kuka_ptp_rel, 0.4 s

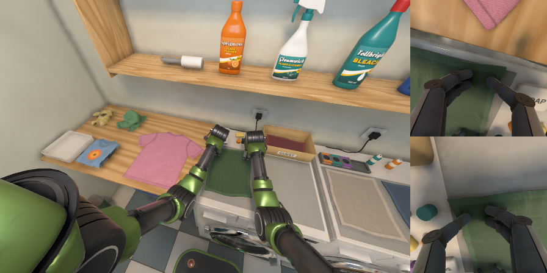R joints -15 31 75 -9 -67 -166, 697 -69 22, 0 1 -100, -100 -3 0, 25, tips 0 -23 146, 12 19 147, -12 18 146. L joints -14 28 80 -16 -71 -157, 681 102 22, 0 0 -100, 99 16 0, 25, tips 0 23 146, 12 -19 146, -12 -20 146. Torso joints 600. Base. Camera 112 22 756, 66 19 -73, 27 -96 0

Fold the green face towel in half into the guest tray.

R: PTP_REL {A1 -0.10, A2 -0.83, A3 3.38, A4 0.25, A5 -2.46, A6 -0.58}
R: GRIP(34.4)
R: SET_thumb({thumb_x 0.0, thumb_y -1.0, thumb_z -0.4})
R: SET_index({index_x 0.0, index_y 4.0, index_z -0.5})
R: SET_middle({middle_x 0.0, middle_y 6.3, middle_z 1.0})
L: PTP_REL {A1 -0.28, A2 -0.77, A3 3.26, A4 0.02, A5 -2.42, A6 -0.43}
L: GRIP(35.2)
L: SET_thumb({thumb_x 0.0, thumb_y 1.1, thumb_z 0.1})
L: SET_index({index_x 0.0, index_y -4.3, index_z 0.5})
L: SET_middle({middle_x 0.0, middle_y -2.8, middle_z -0.2})
